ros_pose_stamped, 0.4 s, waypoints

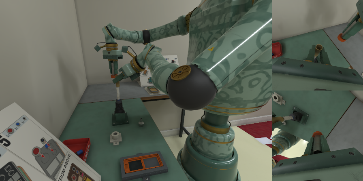R 506 -204 231, -1 0 -100, 78 -62 0, 22. L 476 -69 216, 73 -38 -57, -46 -89 -1, 17. Base. Camera 400 539 374, -2 -94 -33, -100 3 -2
right_pose: {position: {x: 0.5064, y: -0.2037, z: 0.2307}, orientation: {x: -0.901, y: -0.434, z: 0.003, w: 0.001}}
right_gripper: {position: 0.0215}
left_pose: {position: {x: 0.4756, y: -0.0692, z: 0.2162}, orientation: {x: 0.860, y: -0.213, z: 0.452, w: 0.107}}
left_gripper: {position: 0.0172}
base: {forward: 0.0000, left: 0.0000, turn_left: 0.000}

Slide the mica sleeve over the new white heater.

right_pose: {position: {x: 0.5064, y: -0.2037, z: 0.2308}, orientation: {x: -0.901, y: -0.434, z: 0.002, w: 0.000}}
right_gripper: {position: 0.0154}
left_pose: {position: {x: 0.4795, y: -0.0700, z: 0.2078}, orientation: {x: 0.860, y: -0.213, z: 0.451, w: 0.107}}
left_gripper: {position: 0.0128}
base: {forward: -0.0001, left: 0.0000, turn_left: 0.000}
